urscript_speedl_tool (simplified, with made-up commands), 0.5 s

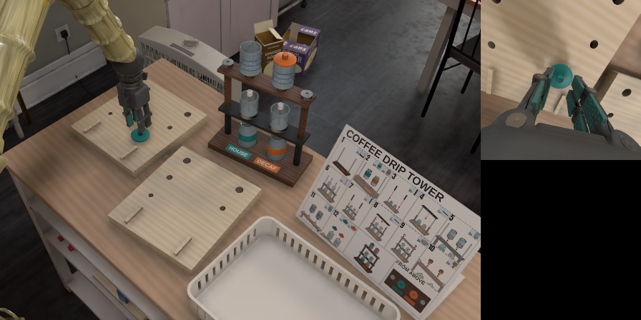R -295 1125 1163, 0 100 0, 83 -1 -56, 34. Base. Camera 2089, 1 75 67, 100 -2 0

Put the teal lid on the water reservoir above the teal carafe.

speedl(in_tool([-0.002, -0.003, 0.017, 0.00, 0.00, 0.02]), a=5)
rq_move(177)
set_base([0.000, 0.000, 0.000])
